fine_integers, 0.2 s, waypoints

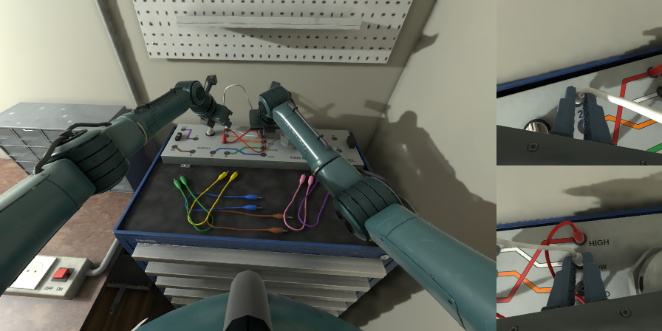R 714 -56 1024, 61 4 -79, 6 -100 0, 11. L 753 76 1027, 55 -35 -76, -54 -84 0, 11. Base. Head 0 43. Camera 112 0 1427, 73 0 -68, 0 -100 0
71373,-5585,102431,-29549,-866,-10068,1067,75309,7587,102724,26663,-7742,9803,1069,0,0,0,-10,7522

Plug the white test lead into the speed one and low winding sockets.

71343,-5538,102189,-29568,-873,-10007,0,75303,7626,102453,26686,-7746,9753,0,-1,7,1,-16,7519
